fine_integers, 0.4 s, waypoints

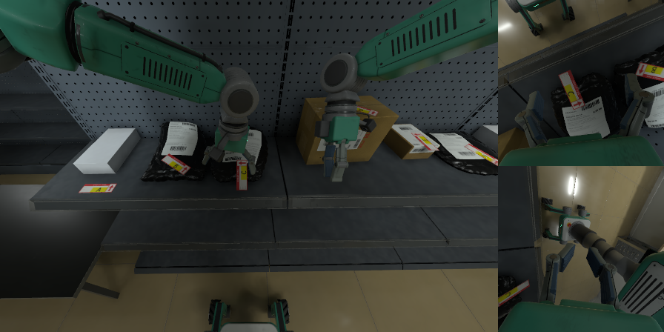R 400 -203 152, -53 0 -85, -85 1 53, 23. L 468 56 109, 3 16 -99, 13 98 16, 116. Base. Head 0 45. Camera 126 -1 459, 70 0 -71, 0 -100 0
39974,-20276,15199,18966,-19131,-5504,2301,46811,5554,10901,2105,31073,2478,11600,0,0,0,-13,7859

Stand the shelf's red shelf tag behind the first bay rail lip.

39964,-20265,15186,18959,-19126,-5495,2300,49223,1924,13533,-151,30072,152,11600,2,-7,1,-11,7858
